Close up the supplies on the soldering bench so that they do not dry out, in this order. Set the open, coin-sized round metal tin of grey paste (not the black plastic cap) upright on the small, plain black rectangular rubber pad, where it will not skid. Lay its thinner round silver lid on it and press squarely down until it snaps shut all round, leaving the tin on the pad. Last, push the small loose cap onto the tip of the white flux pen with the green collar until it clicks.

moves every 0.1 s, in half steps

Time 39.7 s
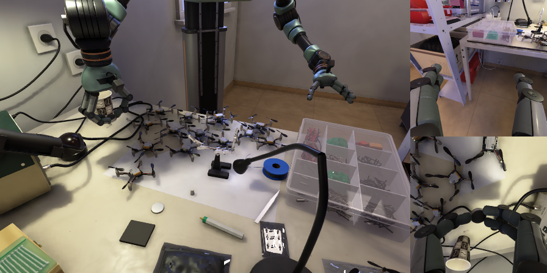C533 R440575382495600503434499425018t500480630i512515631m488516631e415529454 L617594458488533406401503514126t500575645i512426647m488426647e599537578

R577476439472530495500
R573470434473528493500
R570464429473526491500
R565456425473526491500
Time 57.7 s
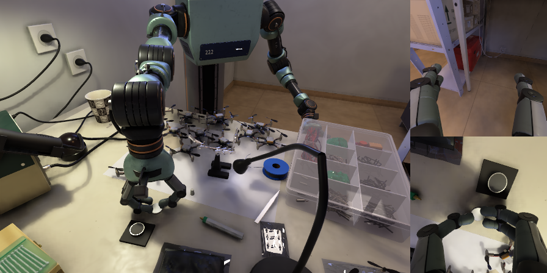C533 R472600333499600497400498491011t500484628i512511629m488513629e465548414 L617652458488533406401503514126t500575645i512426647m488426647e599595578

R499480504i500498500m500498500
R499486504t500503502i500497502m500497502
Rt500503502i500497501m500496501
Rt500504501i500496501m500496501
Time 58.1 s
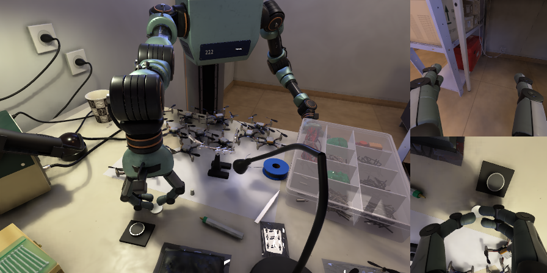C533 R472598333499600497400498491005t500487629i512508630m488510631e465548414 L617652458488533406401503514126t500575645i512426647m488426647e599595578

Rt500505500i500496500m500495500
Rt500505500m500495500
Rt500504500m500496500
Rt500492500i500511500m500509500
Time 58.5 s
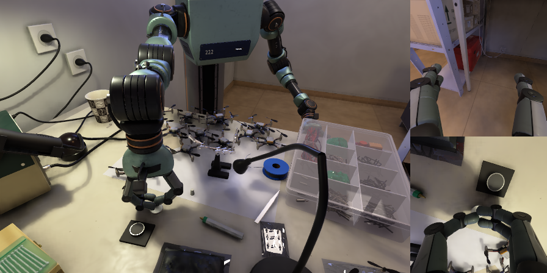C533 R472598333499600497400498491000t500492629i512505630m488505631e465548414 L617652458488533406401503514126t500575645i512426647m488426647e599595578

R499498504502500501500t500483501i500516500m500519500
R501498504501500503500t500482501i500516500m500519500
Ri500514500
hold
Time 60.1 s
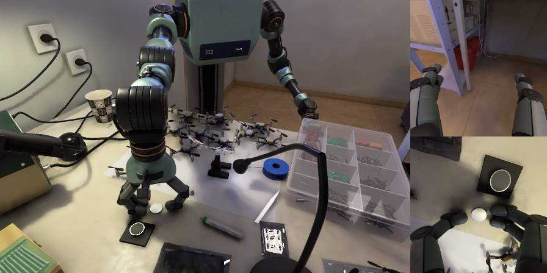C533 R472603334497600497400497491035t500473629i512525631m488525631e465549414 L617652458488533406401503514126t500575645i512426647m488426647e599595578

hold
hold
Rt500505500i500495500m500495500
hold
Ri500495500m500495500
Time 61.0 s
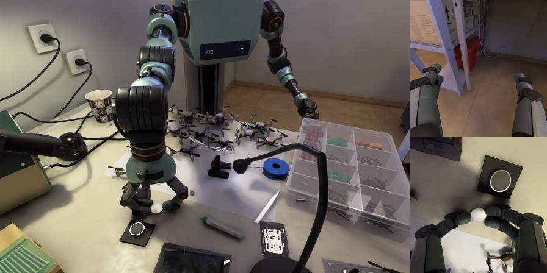C533 R472603334498600497400497491020t500480629i512517631m488516631e465549414 L617652458488533406401503514126t500575645i512426647m488426647e599595578

Rt500504500i500495500m500495500
Rt500499500i500499500m500499500
Rt500502498i500498498m500498498
hold
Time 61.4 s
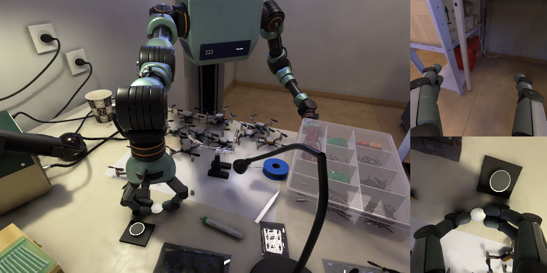C533 R472603334497600497400497491019t500479629i512516631m488515631e465549414 L617652458488533406401503514126t500575645i512426647m488426647e599595578

Rt500505498i500497498m500496498
R499500504
Rt500504499i500496499
Rm500496499
hold
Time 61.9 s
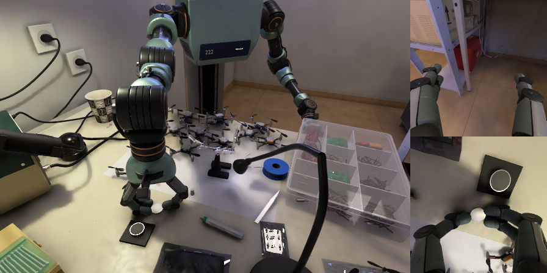C533 R472603334498600497400497491019t500479629i512516631m488515631e465549415 L617652458488533406401503514126t500575645i512426647m488426647e599595578

R499498502
hold
R499496502
R499494504
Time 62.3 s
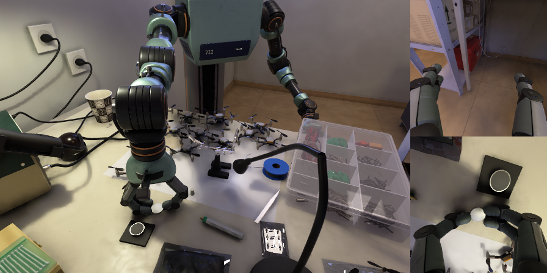C533 R472602334497600498400497491019t500479630i512516631m488515631e465549414 L617652458488533406401503514126t500575645i512426647m488426647e599595578

R499492504
R499488502
R499486502
R499482502
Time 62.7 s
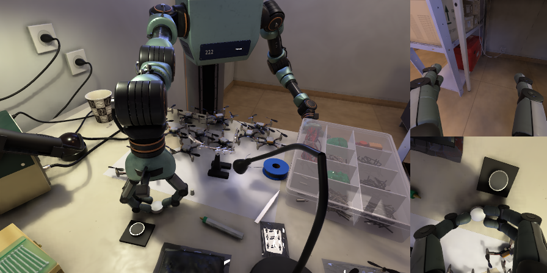C533 R472600334497600497400497491019t500479630i512515631m488515631e465549414 L617652458488533406401503514126t500575645i512426647m488426647e599595578

R499482504
R499482504
hold
hold
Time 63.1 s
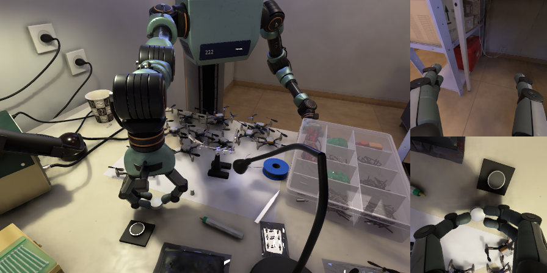C533 R472598334497600497400497491019t500479630i512515631m488515631e465548414 L617652458488533406401503514126t500575645i512426647m488426647e599595578

hold
hold
R492490491492500497500
R487482483486502497500
R482480477482502496500
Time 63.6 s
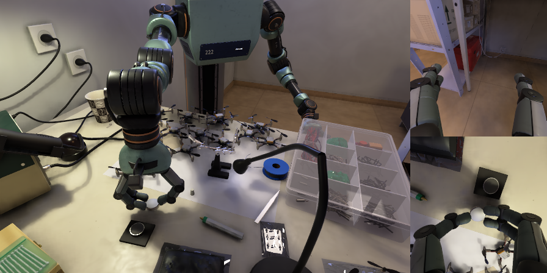C533 R471596331499600491400498492019t500479630i512515631m488515631e464550415 L617652458488533406401503514126t500575645i512426647m488426647e599595578

R483482475482502496500
R480486472480502497500
R480488472480502497500
R483492475482502496500
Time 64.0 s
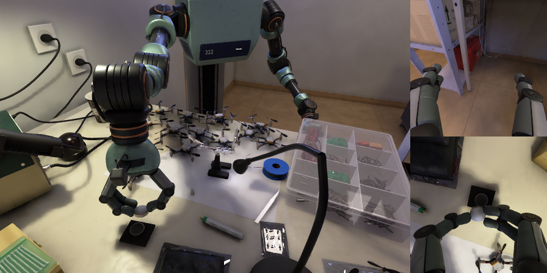C533 R467593325501597477400499494019t500479630i512515631m488515631e460553415 L617652458488533406401503514126t500575645i512426647m488426647e599595578

R486492480486502497500
R491496489492502499500
R497498497
hold
hold
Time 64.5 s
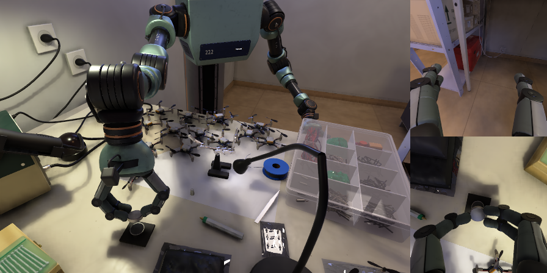C533 R465593322501596472400500495019t500479630i512515631m488515631e459554416 L617652458488533406401503514126t500575645i512426647m488426647e599595578

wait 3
R501500504
hold
R499500502
hold
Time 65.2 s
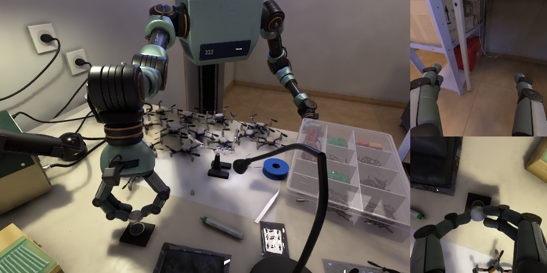C533 R465593322501596473400500495019t500479630i512515631m488515631e459555416 L617652458488533406401503514126t500575645i512426647m488426647e599595578

hold
R499506496
R501514490
R501514492
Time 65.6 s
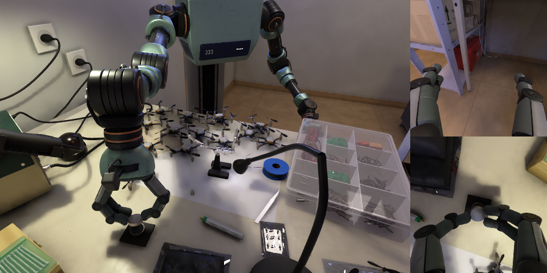C533 R466595321501596473400500495019t500479630i512515631m488515631e459553415 L617652458488533406401503514126t500575645i512426647m488426647e599595578

R499510496
R498512499
R499510502
hold
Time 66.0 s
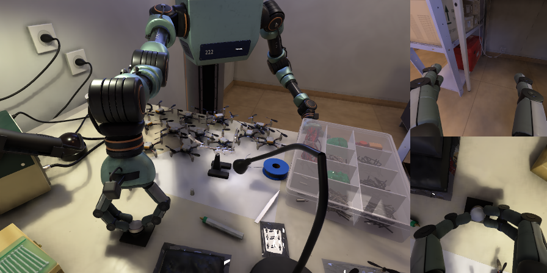C533 R466598320501596473400500495019t500479630i512515631m488515631e460552415 L617652458488533406401503514126t500575645i512426647m488426647e599595578

R499500502
R499498502
hold
Rt500504498i500498499m500498499
Rt500501500i500499500m500499500
Rt500499500i500501500m500501500
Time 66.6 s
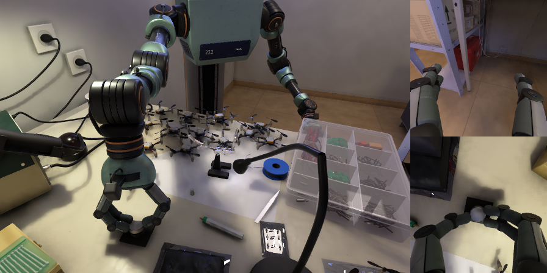C533 R466598320501596472400500495019t500479630i512516631m488515631e460552415 L617652458488533406401503514126t500575645i512426647m488426647e599595578

Rt500497500i500502500m500502500
Rt500495500i500506500m500506500
Rt500498500i500506500m500507500
hold
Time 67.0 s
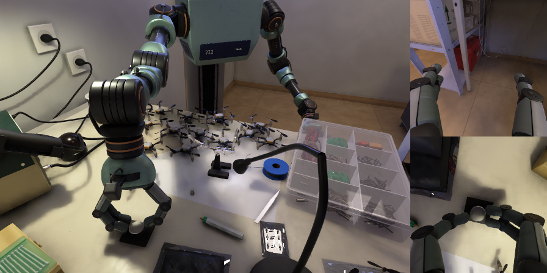C533 R466598320501596473400500495027t500476630i512520631m488519631e460552415 L617652458488533406401503514126t500575645i512426647m488426647e599595578

hold
hold
hold
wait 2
R486492497501498498500
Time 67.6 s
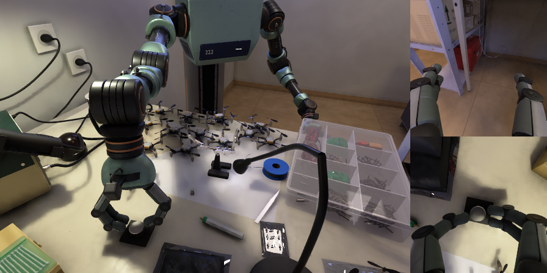C533 R465598320501596473400500495029t500476630i512522631m488522631e460552415 L617652458488533406401503514126t500575645i512426647m488426647e599595578

R475486494499498496500
R475492494
R482504498501500498500
R490512499
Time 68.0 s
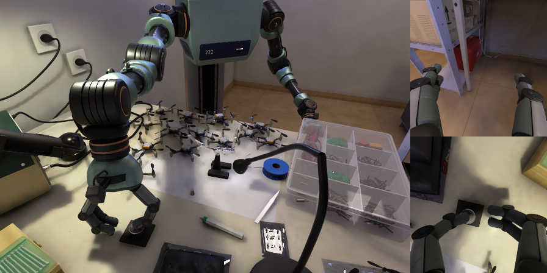C533 R461598318504596473400502494029t500476630i512522631m488522631e457547414 L617652458488533406401503514126t500575645i512426647m488426647e599595578

R496512501
R499514504
R499520504500500500500
R497526503t500500501
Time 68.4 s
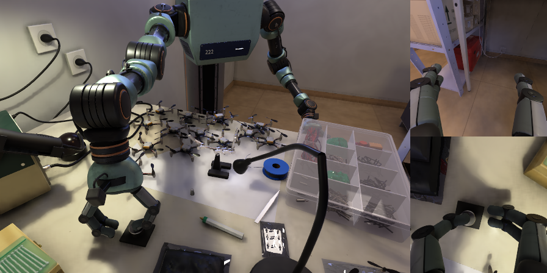C533 R461599318505596472400503494027t500478627i512522631m488522631e457547414 L617652458488533406401503514126t500575645i512426647m488426647e599595578

R496530505t500499502
R494534504t500499504
R494538504t500498505
R492538506
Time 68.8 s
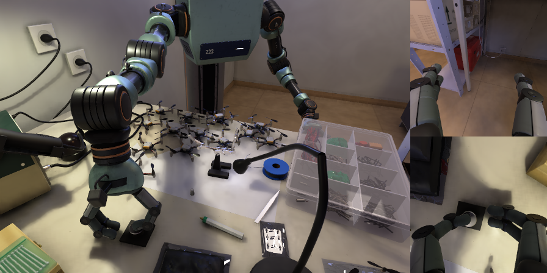C533 R462600318505596471400504494026t500479625i512522631m488522631e458546414 L618652458488532406401503514126t500575645i512426647m488426647e599595578

R492538506
Rt500496507
Rt500495508
Rt500495509
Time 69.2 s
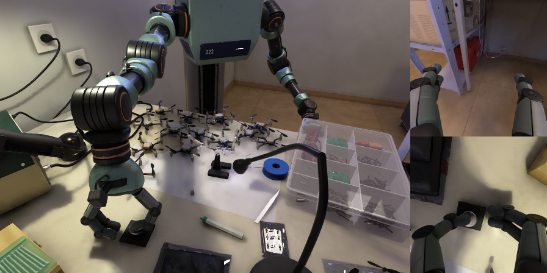C533 R462600318506596471400504494026t500479625i512522631m488522631e458546414 L618652458488532406401503514126t500575645i512426647m488426647e599595577

R492532506
R492516506t500494510
R492498504
R494484504t500493509
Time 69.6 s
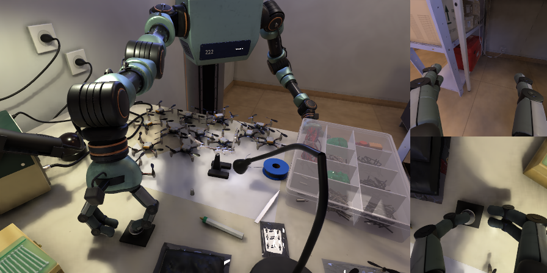C533 R461598318505596473400503494028t500477632i512522631m488522631e457546414 L617652458488533406401503514126t500575645i512426647m488426647e599595578

R497476503t500494506
R499480502
Rt500502497
Rt500504494
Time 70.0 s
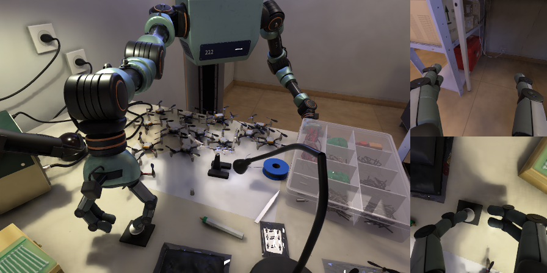C533 R460595318504596473400503494032t500473635i512522631m488522631e457546414 L617652458488533406401503514126t500575645i512426647m488426647e599595578

Rt500505494
R503494503500498500500t500507496i500495500m500495500
R514478503498494499500
R529464501496486499500
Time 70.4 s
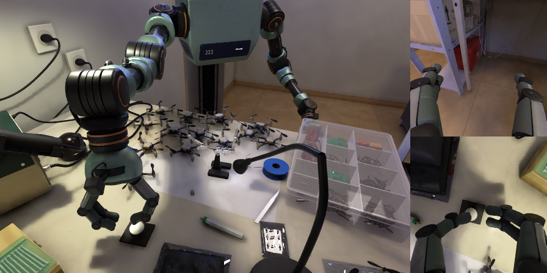C533 R463592318505596472400503491021t500480630i512518631m488519631e458546414 L617652458488533406401503514126t500575645i512426647m488426647e599595578

R550466502494476500500t500499499i500499499m500499499
R563472502494468500500t500502498i500497498m500496498
R559480505493466502500t500501500i500499500m500499500
R549482504493464502500t500502499i500497499m500497499
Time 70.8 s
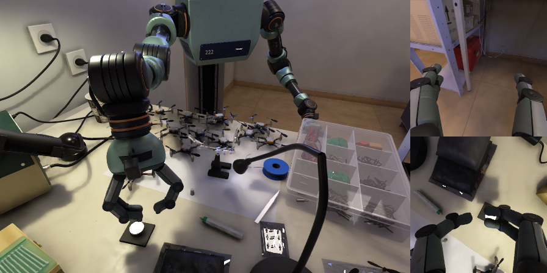C533 R475587318511595469405501468018t500481629i512516630m488516630e461547414 L617652458488533406401503514126t500575645i512426647m488426647e599595578

R538488506492462504500t500505497i500495498m500495498
R526490504492464504500t500500501i500501500m500501500
R515494505494464506500i500502501m500502501
R509496503494464506500t500498502
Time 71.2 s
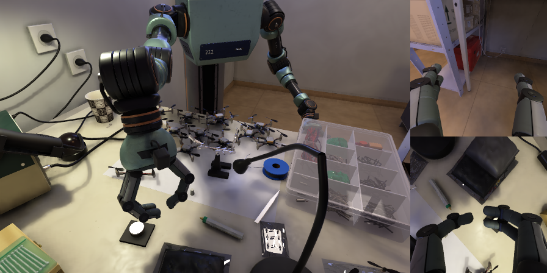C533 R480586319516594469417495444016t500482629i512516630m488516630e463549414 L617652458488533406401503514126t500575645i512426647m488426647e599595578

R509500503494464506500i500502501
R509504503494464506500
R514508503492464506500
R520510504492464506500
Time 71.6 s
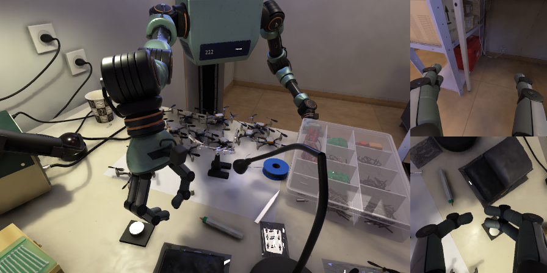C533 R483587319520593468435488425017t500482629i512517630m488517630e463550415 L617652458488533406401503514126t500575645i512426647m488426647e599595578

R529512508492464506500
R537512508492464506500
R546512509490464505500
R551512511491464503500
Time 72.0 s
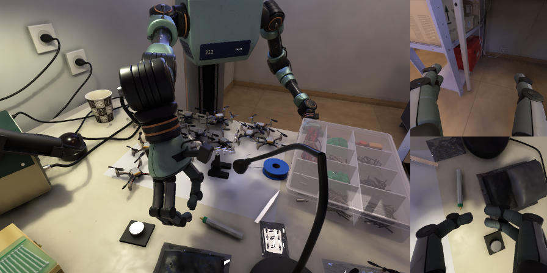C533 R492590320525592468459480411017t500482629i512517630m488517630e465553416 L617652458488533406401503514126t500575645i512426647m488426647e599595578

R556512515491466501500
R556510515491470501500
R546508513493476502500
R533504509494484500500
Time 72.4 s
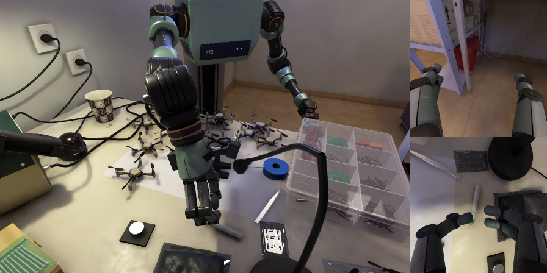C533 R503592323530590469478475406017t500482629i512517630m488517630e470557417 L617652458488533406401503514126t500575645i512426647m488426647e599595578

R515500505496492499500
R503500503
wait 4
R497498501
hold
hold
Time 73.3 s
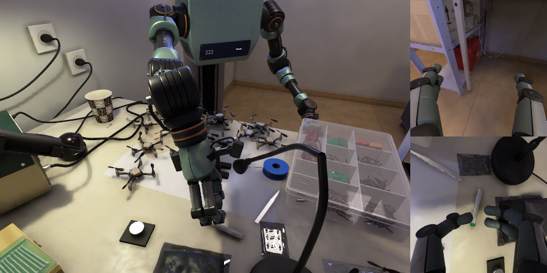C533 R504593323531590469479474406017t500482629i512517630m488517630e470558417 L617652458488533406401503514126t500575645i512426647m488426647e599595578

R497500501
R497512501
R497526501502498501500
R497530501
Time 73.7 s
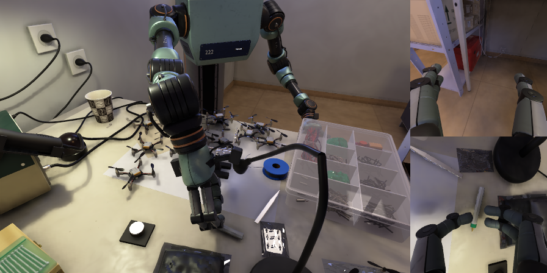C533 R504597323531590470480475405017t500482629i512517630m488517630e470558418 L617652458488533406401503514126t500575645i512426647m488426647e599595578

R497522501
R497518503
R497514501
R499508502
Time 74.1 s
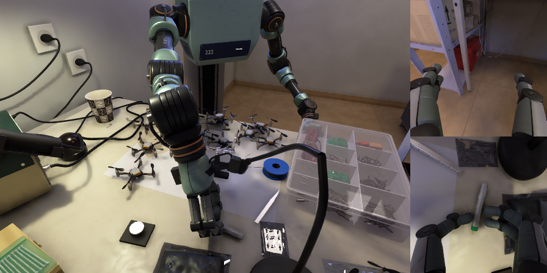C533 R503601323531590470480475405017t500482629i512517630m488517630e470559418 L617652458488533406401503514126t500575645i512426647m488426647e599595578

hold
R499498502
hold
hold
Rt500505500i500496500m500496500
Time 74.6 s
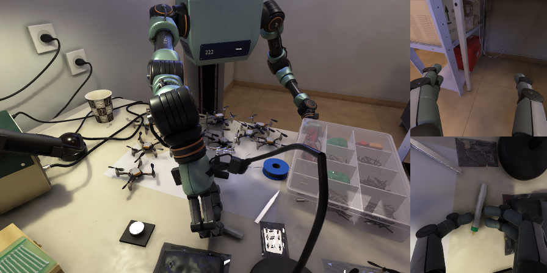C533 R504601323531590470480475405017t500482629i512517630m488517630e470559418 L617652458488533406401503514126t500575645i512426647m488426647e599595578

Ri500495500m500495500
Rt500505500
Rt500504500i500495500m500495500
Ri500495500m500495500
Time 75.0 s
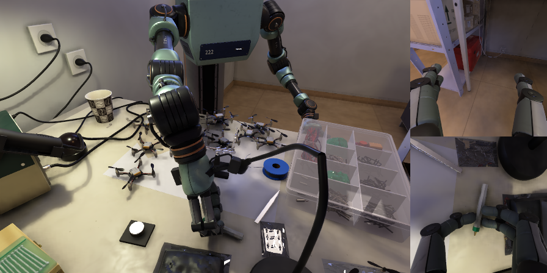C533 R504601323531590470480475405007t500487629i512512630m488512631e470559418 L617652458488533406401503514126t500575645i512426647m488426647e599595578

Rt500503500i500495500m500495500
Rt500498500i500495500m500500499
Ri500495500m500500499
Rt500503498i500499499m500497498
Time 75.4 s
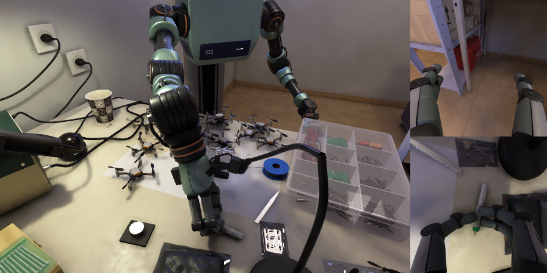C533 R503601323531590470480475405004t500487630i512506630m488511631e470559418 L617652458488533406401503514126t500575645i512426647m488426647e599595578

Rt500507497i500498498m500494498
Rt500509495i500497497m500492497
Rt500507496i500498498m500493496
Ri500498499m500491495
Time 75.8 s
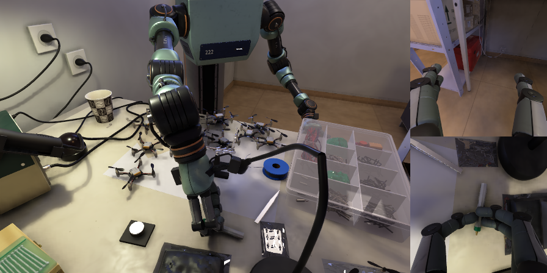C533 R503601323531590470480475405001t500489629i512503628m488511632e470559418 L617652458488533406401503514126t500575645i512426647m488426647e599595578

Rm500490495
hold
R499498502t500507496i500499500
R499490502m500489494e500492500 L499490502e501492498
R499476502e500478500 L499476502e501478498
